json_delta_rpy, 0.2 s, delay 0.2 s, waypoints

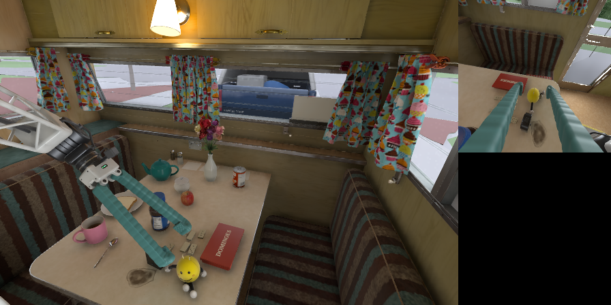R 384 -98 142, 17 -70 -69, -97 -24 0, 91. Camera 35 -445 639, 82 41 -41, 46 -89 2

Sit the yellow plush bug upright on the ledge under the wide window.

{"arm": {"position": {"x": 0.0, "y": -0.8, "z": -19.1}, "rotation": {"roll": 0.5, "pitch": 0.4, "yaw": 0.7}}}
